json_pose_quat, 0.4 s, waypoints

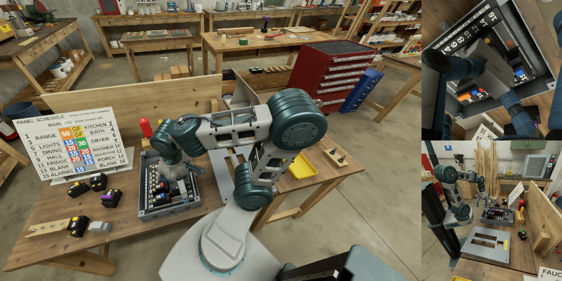R 330 -22 207, 17 -5 -98, 30 95 1, 34, tips 0 -26 156, 97 0 155, 0 27 156, -98 0 156. Base. Head -43 46. Camera 0 108 748, 51 -48 -72, -68 -73 0
{"arm": {"position": [0.330, -0.022, 0.207], "rotation": [0.089, 0.153, 0.984, -0.010], "gripper": 0.034, "thumb": [0.000, -0.026, 0.156], "index": [0.097, 0.000, 0.155], "middle": [0.000, 0.027, 0.156], "ring": [-0.098, 0.000, 0.156]}, "base": [0.000, 0.000, 0.000], "head": [-0.751, 0.799]}

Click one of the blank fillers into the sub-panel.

{"arm": {"position": [0.339, -0.002, 0.157], "rotation": [0.047, 0.235, 0.971, -0.015], "gripper": 0.019, "thumb": [0.000, -0.008, 0.148], "middle": [0.000, 0.000, 0.142]}, "head": [-0.749, 0.799]}
